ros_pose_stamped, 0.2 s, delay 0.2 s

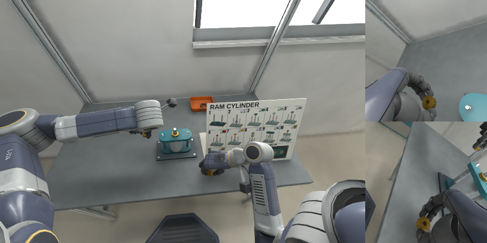R 315 -143 51, 0 0 -100, 33 94 0, 20, tips 16 29 124, 24 64 125, 6 64 125, -10 43 56, -22 42 51. L 454 118 175, 0 -1 -100, -77 -64 1, 19, tips 15 -29 124, 25 -63 125, 7 -64 125, -10 -43 56, -22 -42 51. Base. Head -5 50. Camera 110 -6 648, 64 -6 -77, -9 -100 0
right_pose: {position: {x: 0.3151, y: -0.1426, z: 0.0512}, orientation: {x: 0.169, y: 0.986, z: 0.000, w: 0.001}}
right_gripper: {position: 0.0201}
right_thumb: {thumb_x: 0.0155, thumb_y: 0.0290, thumb_z: 0.1238}
right_index: {index_x: 0.0242, index_y: 0.0642, index_z: 0.1251}
right_middle: {middle_x: 0.0060, middle_y: 0.0641, middle_z: 0.1248}
right_ring: {ring_x: -0.0101, ring_y: 0.0431, ring_z: 0.0557}
right_little: {little_x: -0.0218, little_y: 0.0418, little_z: 0.0513}
left_pose: {position: {x: 0.4537, y: 0.1181, z: 0.1755}, orientation: {x: 0.905, y: -0.425, z: 0.001, w: 0.003}}
left_gripper: {position: 0.0194}
left_thumb: {thumb_x: 0.0151, thumb_y: -0.0287, thumb_z: 0.1242}
left_index: {index_x: 0.0248, index_y: -0.0626, index_z: 0.1254}
left_middle: {middle_x: 0.0067, middle_y: -0.0635, middle_z: 0.1248}
left_ring: {ring_x: -0.0101, ring_y: -0.0434, ring_z: 0.0556}
left_little: {little_x: -0.0220, little_y: -0.0416, little_z: 0.0507}
base: {forward: 0.0000, left: 0.0000, turn_left: 0.000}
head: {pan: -0.086, tilt: 0.872}

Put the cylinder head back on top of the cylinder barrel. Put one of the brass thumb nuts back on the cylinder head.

right_pose: {position: {x: 0.3150, y: -0.1430, z: 0.0518}, orientation: {x: 0.169, y: 0.986, z: 0.000, w: 0.002}}
right_gripper: {position: 0.0054}
right_thumb: {thumb_x: 0.0162, thumb_y: 0.0445, thumb_z: 0.1194}
right_index: {index_x: 0.0228, index_y: 0.0563, index_z: 0.1229}
right_middle: {middle_x: 0.0059, middle_y: 0.0560, middle_z: 0.1226}
right_ring: {ring_x: -0.0102, ring_y: 0.0434, ring_z: 0.0555}
right_little: {little_x: -0.0214, little_y: 0.0417, little_z: 0.0513}
left_pose: {position: {x: 0.4605, y: 0.0742, z: 0.1861}, orientation: {x: 0.996, y: -0.092, z: 0.000, w: 0.000}}
left_gripper: {position: 0.0049}
left_thumb: {thumb_x: 0.0177, thumb_y: -0.0476, thumb_z: 0.1182}
left_index: {index_x: 0.0225, index_y: -0.0519, index_z: 0.1218}
left_middle: {middle_x: 0.0063, middle_y: -0.0563, middle_z: 0.1220}
left_ring: {ring_x: -0.0102, ring_y: -0.0437, ring_z: 0.0554}
left_little: {little_x: -0.0216, little_y: -0.0417, little_z: 0.0506}
base: {forward: 0.0001, left: -0.0002, turn_left: 0.000}
